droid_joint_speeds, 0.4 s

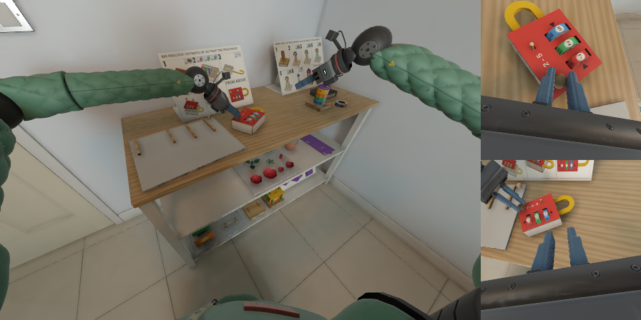R joints 78 68 -59 118 -87 58 3, 751 -284 201, 53 57 -63, 73 -68 0, 20. L joints 98 37 -97 104 -69 43 -21, 786 -48 73, 11 -70 -71, -99 -16 1, 19. Torso joints 446. Base. Camera 144 -9 409, 72 -6 -69, -8 -100 0

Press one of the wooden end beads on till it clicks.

[0.00, 0.00, 0.00, 0.00, 0.00, 0.00, 0.00, 0.82, -0.01, 0.00, -0.02, 0.00, -0.01, -0.02, -0.01, 1.00, 0.000, 0.000, 0.000, 0.000]
